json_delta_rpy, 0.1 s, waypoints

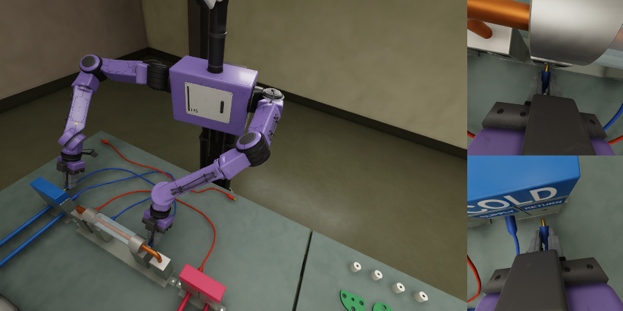R 478 -493 70, 44 -9 -89, -20 -98 0, 16. L 593 -40 70, 44 -9 -89, -20 -98 0, 16. Base. Camera 867 244 876, -71 -10 -70, -25 96 12

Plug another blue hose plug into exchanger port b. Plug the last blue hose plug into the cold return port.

{"right": {"position": {"x": 0.0, "y": -0.3, "z": 0.4}, "rotation": {"roll": 0.2, "pitch": -0.1, "yaw": -0.4}, "grip": 0.00}, "left": {"position": {"x": 17.7, "y": -3.5, "z": 0.8}, "rotation": {"roll": 0.0, "pitch": -0.1, "yaw": 0.1}, "grip": 0.00}}
